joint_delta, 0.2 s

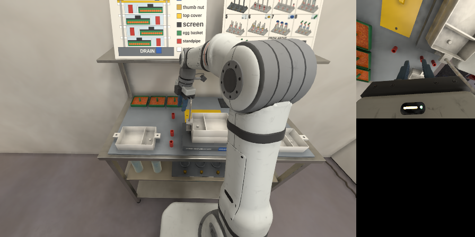R joints -14 15 95 8 72 73, 530 148 166, -8 12 -99, -88 -48 1, 33. Torso joints 386. Base. Head 1 43. Camera 7 152 572, 73 2 -68, 2 -100 0

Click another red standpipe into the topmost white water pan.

R488522514516447594505 B500500500
